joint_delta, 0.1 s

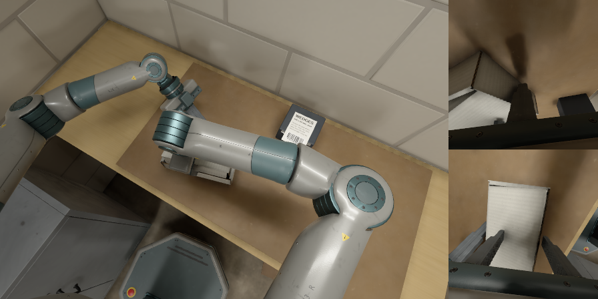R joints 88 19 -89 114 -100 91 -2, 533 -7 106, 15 2 -99, -98 -11 -15, 88. L joints 67 27 -69 79 -76 73 -62, 650 14 52, -18 -65 -74, 96 -26 0, 0. Torso joints 756. Base. Camera 354 -176 764, 33 15 -93, 37 -93 -1

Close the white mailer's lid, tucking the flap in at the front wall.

R489498497485531497488503 L501500500500501501500500 T499 B500500500
